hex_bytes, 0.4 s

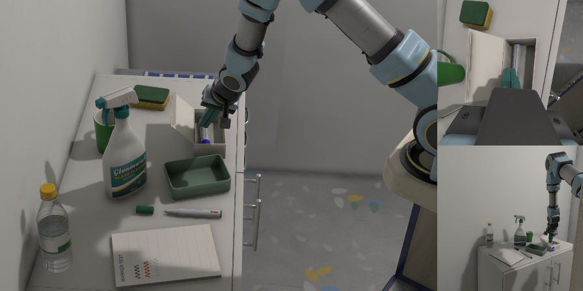R -2 1047 1435, -30 86 41, 95 31 3, 0. Camera 1109, 2 61 79, 100 -3 0

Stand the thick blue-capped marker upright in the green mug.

7BA84B81063E8B66F1966
